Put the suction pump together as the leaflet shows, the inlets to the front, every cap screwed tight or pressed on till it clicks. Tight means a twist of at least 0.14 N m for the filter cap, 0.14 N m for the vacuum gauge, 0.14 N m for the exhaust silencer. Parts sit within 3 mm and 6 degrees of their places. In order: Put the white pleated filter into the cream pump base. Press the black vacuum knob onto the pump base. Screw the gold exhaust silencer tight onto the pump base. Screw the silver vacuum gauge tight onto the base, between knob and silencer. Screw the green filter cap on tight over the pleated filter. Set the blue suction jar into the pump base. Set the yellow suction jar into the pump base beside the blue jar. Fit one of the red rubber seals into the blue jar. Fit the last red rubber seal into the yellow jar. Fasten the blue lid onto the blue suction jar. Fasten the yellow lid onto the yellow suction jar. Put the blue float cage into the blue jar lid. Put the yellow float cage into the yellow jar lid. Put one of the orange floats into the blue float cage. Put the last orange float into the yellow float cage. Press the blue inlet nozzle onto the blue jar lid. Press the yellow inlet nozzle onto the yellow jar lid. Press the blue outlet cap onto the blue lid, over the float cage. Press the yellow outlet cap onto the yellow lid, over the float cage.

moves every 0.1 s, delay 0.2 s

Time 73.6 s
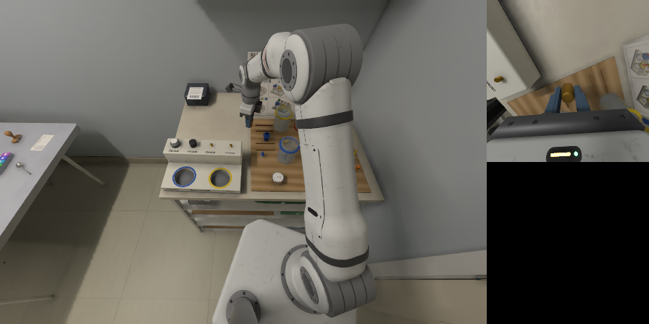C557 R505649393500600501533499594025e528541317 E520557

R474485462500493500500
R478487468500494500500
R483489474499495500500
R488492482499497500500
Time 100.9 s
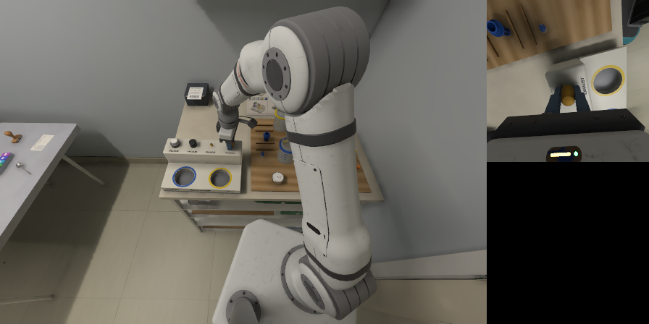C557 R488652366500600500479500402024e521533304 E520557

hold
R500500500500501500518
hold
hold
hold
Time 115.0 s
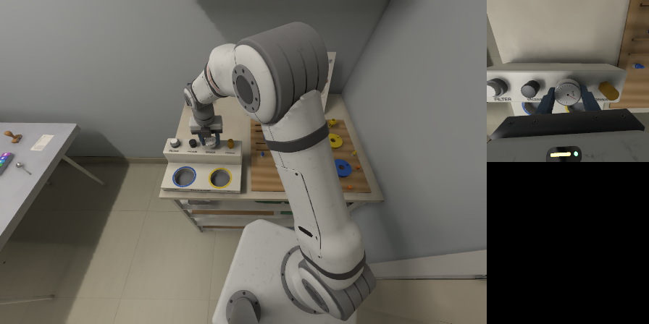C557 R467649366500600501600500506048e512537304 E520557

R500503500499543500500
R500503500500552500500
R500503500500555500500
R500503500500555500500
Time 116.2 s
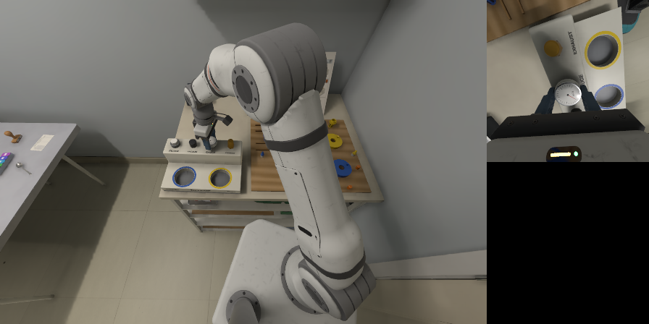C557 R467649367500600500467500405048e511537305 E520557

hold
hold
hold
R500500500500500500500
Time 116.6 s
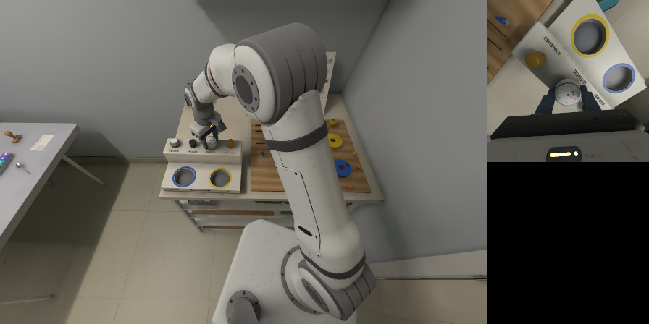C557 R467649367499600500438500422048e511537305 E520557

hold
hold
hold
R500500500500500500514
R500500500500500500510
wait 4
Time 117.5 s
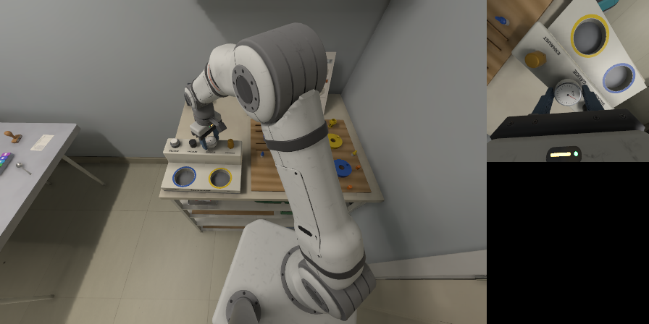C557 R467649367499600500438500422058e511537305 E520557

R500500500500492500500
R500501499500471500500
R501502499500453500500
R501501499500447500500
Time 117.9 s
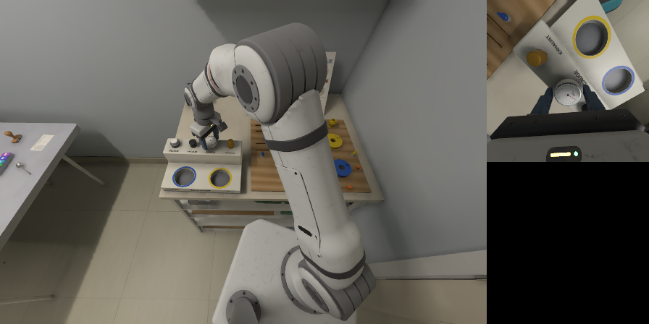C557 R467649367500600500454500411058e511537305 E520557

R500500499499446500500
R500500500499446500500
R500500500500446500500
R500499500500446501500
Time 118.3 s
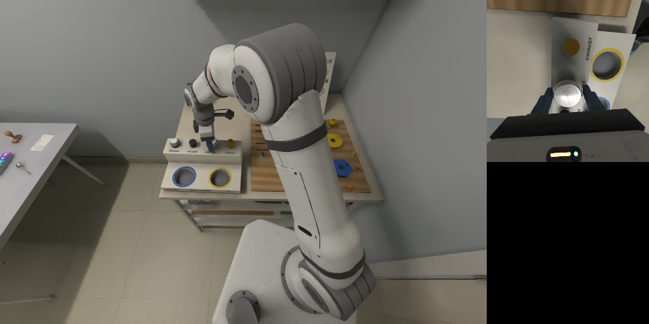C557 R467650366500600500533500406058e511537305 E520557

R500499500500446501500
R500499500500446500500
R500500500500446500500
R500500500500446500500
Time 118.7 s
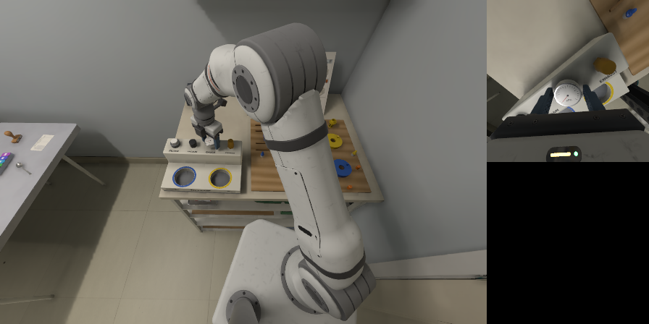C557 R467649367500600500587501450058e511537305 E520557

R500500500499446500500
R500499500499446500500
R500500500500447500500
R500500500500447501500
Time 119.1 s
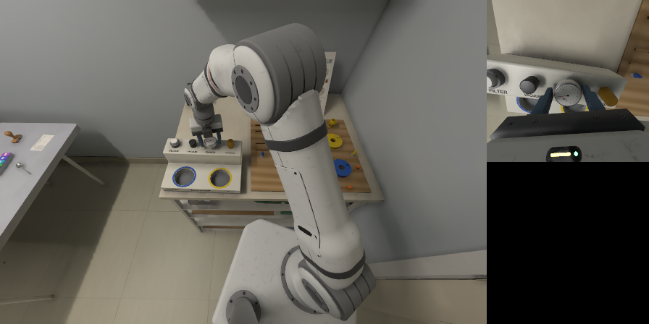C557 R467649366500600500595500530058e511537305 E520557

R500500500500446501500
R500500500500446500500
R500499499500446500500
R500499500500446500500
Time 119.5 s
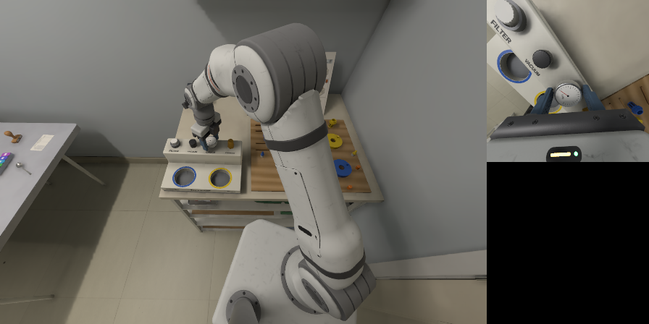C557 R467649367500600500535500594058e511537305 E520557

R500500500500446500500
R500500500500446500500
R500500500500446501500
R500500500500446501500
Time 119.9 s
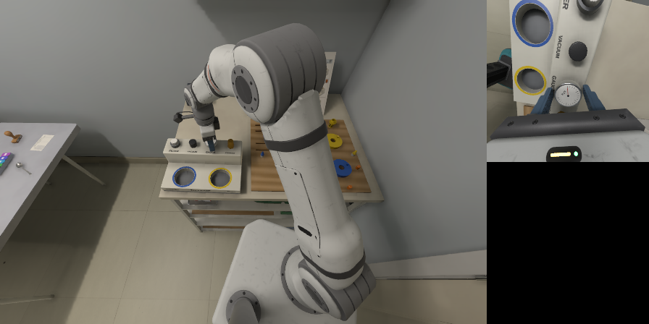C557 R467649366500600500455500589058e511537305 E520557

R500500500500446500500
R500500500500446500500
R500500500499446500500
R501500500500446500500
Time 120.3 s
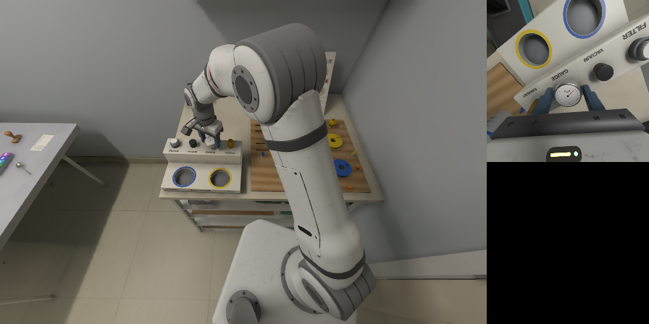C557 R467649367500600500404500528058e511537305 E520557

R500500500500455501500
R500499499500476500500
R500499500500493500500
hold
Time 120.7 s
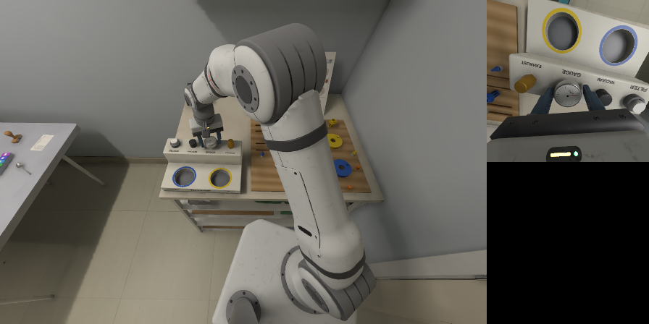C557 R467649366500600500405500467058e511537305 E520557

R500500500500501500484
hold
R500500500500500500500
hold
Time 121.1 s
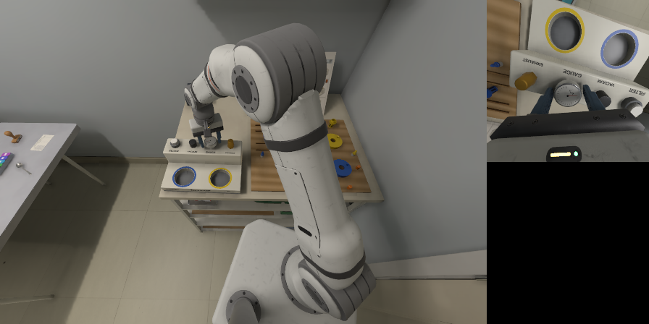C557 R467649366500600500406500467055e511537305 E520557

hold
hold
R500500500500508500493
R500500500500529500504
R500500500500547500500
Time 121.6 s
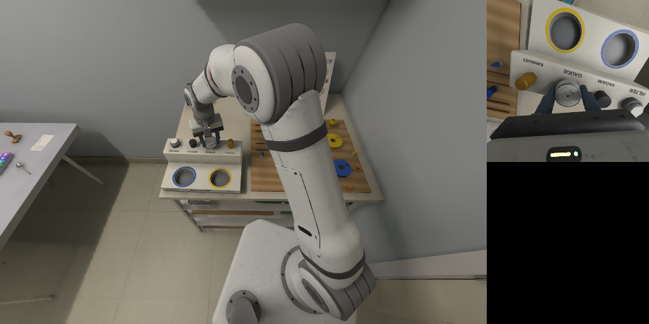C557 R467649367500600500406500467048e511537305 E520557

R500500500500554500500
R500500500500554499500
R500500500500554499500
R500500500500554499500
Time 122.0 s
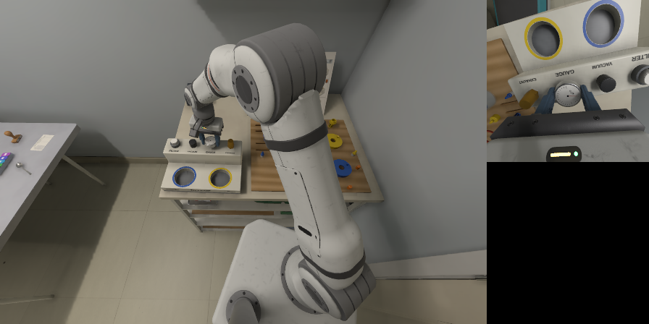C557 R467649367500600500407500536048e511537305 E520557

R500500500500554499500
R500500500500554499500
R500500499500554499500
R500500499500554499500
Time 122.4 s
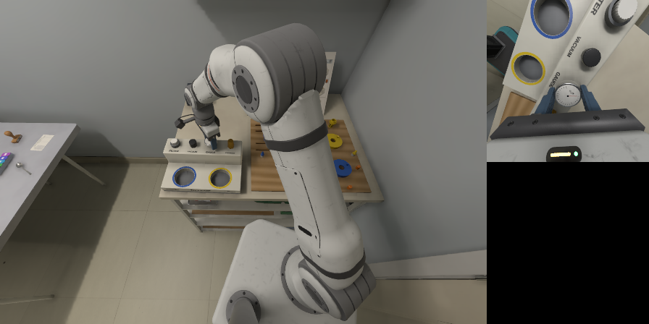C557 R467649367500600500453500588048e511537305 E520557

R500500499500554500500
R500500499500554500500
R500500499500554500500
R500500499500554499500
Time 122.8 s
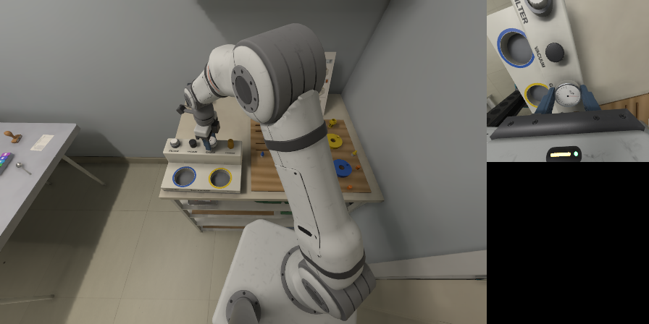C557 R467649367500600500542500591049e511537305 E520557

R500500499500555499500
R500500499500555499500
R500500499500554499500
R500500499500554499500
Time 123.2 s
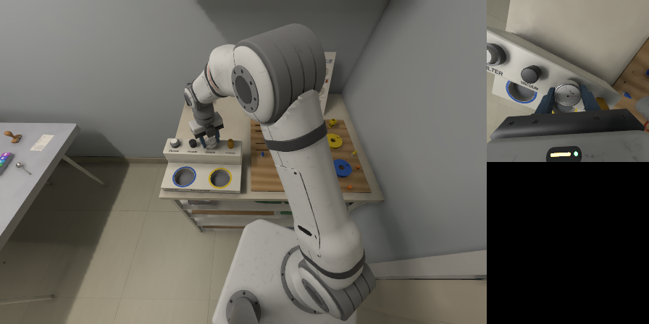C557 R467649367500600500595500531049e511537305 E520557

R500500499500554499500
R500500499500554499500
R500500499500554499500
R500500499500554499500
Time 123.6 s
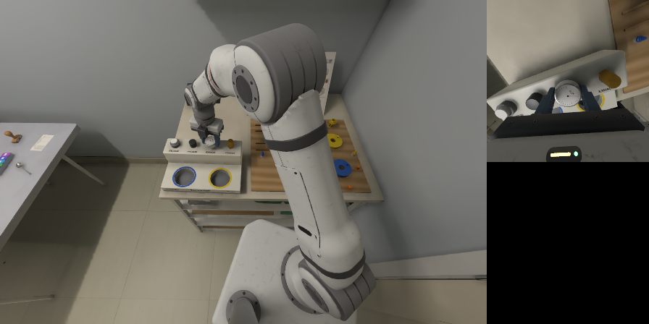C557 R467649367499600500592501461048e511537305 E520557

R499500499500554499500
R499500499500554499500
R499500499500554500500
R499500499500554500500
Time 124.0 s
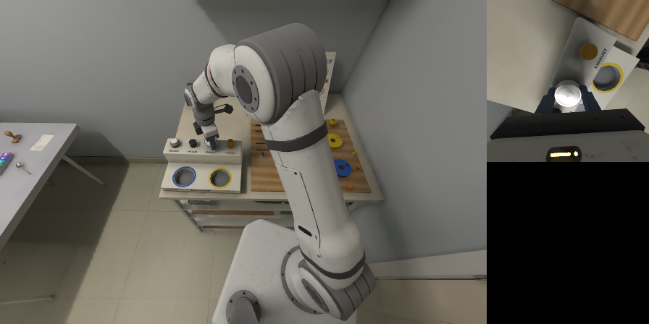C557 R468650367500600501534501406049e511537305 E520557

R499500499500553500500
R499500499500544500500
R499500499500524500500
hold
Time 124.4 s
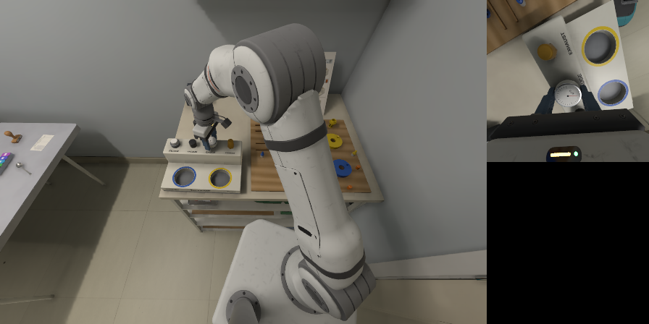C557 R468650367500600500455500410048e511537305 E520557

hold
R499500500500500500514
R499500500500500500509
hold
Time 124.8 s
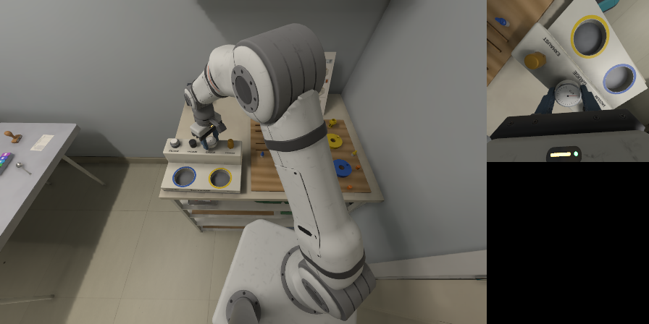C557 R467650366500600500437500422048e511537305 E520557

hold
R500500500500498500500
R501500500500481500500
R500500500500460501500
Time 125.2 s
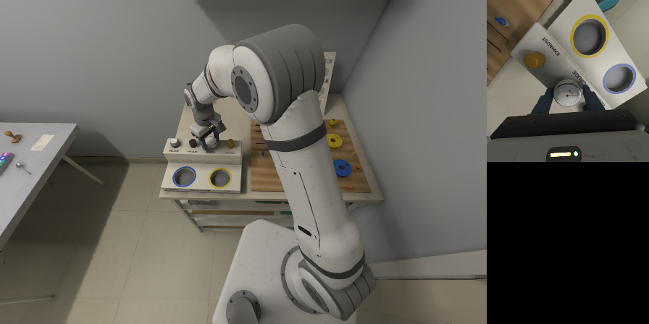C557 R467650367500600500437500422057e511538305 E520557

R500499500500449501500
R500499500500446500500
R500500500500446500500
R500500499499446500500
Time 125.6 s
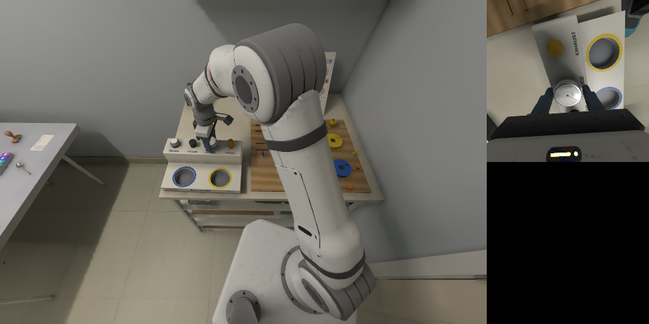C557 R467649367500600500503500400057e511537305 E520557

R501500499499446500500
R500500500500446501500
R500500500500446501500
R500499500500446500500
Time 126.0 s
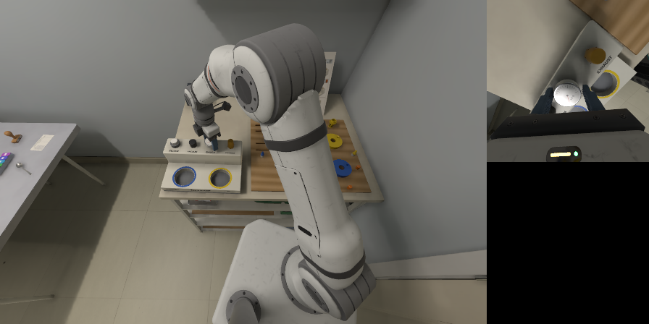C557 R467650366500600500575500434057e511537305 E520557

R500500500500446500500
R500500500500446500500
R500500500499446500500
R500499500499446500500
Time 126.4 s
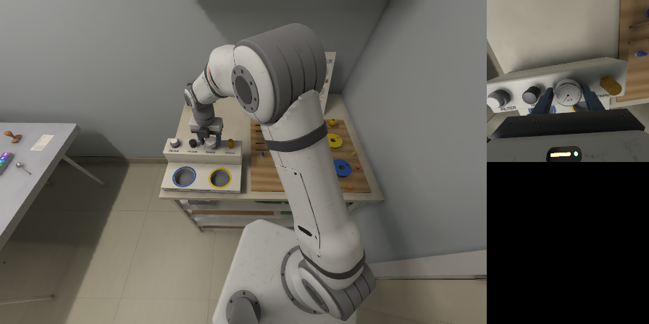C557 R467650366500600500600500499057e511537305 E520557

R500500500500447500500
R500500500500447501500
R500500500500446501500
R500500500500446500500
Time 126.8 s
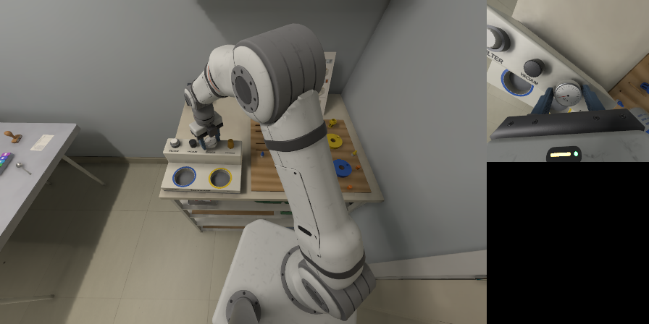C557 R467650366500600500562500579057e511537305 E520557

R500500500500446500500
R500500500500446500500
R501499500500446500500
R500499500500446500500
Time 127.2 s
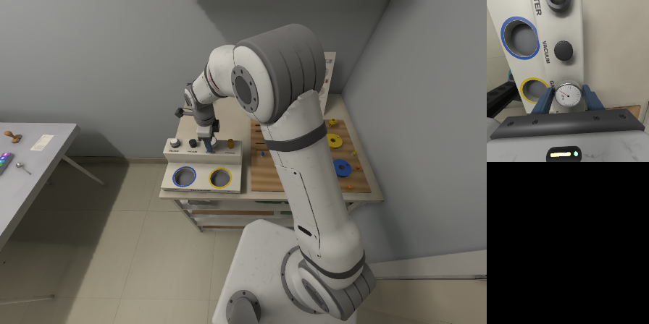C557 R467650367500600500484500599057e511537305 E520557

R500500500500446501500
R500500500500446501500
R500500500500446500500
R500500499500446500500
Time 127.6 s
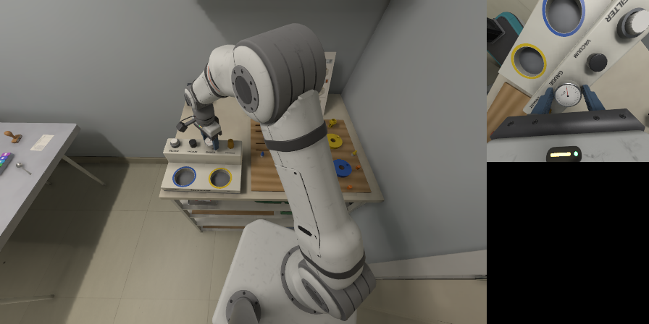C557 R467650367500600500423500564057e511537305 E520557

R500500499499446500500
R500499500500448500500
R500500501500465501500
R500500500500486500500
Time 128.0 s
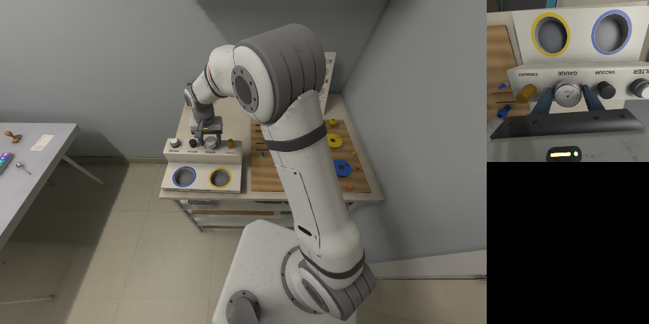C557 R467650366500600500402500479057e511537305 E520557

hold
R500500500500500500485
hold
hold
hold
